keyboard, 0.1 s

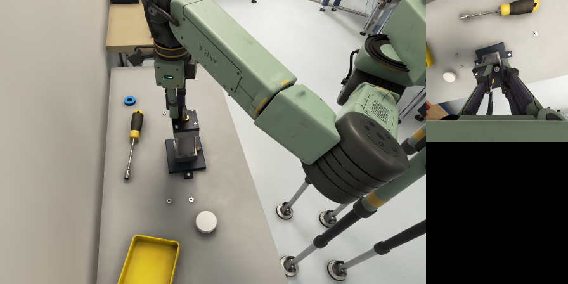R -55 419 431, 0 100 0, 8 0 100, 14. Base. Camera 584, 6 78 62, 100 -8 0

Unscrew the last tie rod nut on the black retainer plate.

> q6 x7
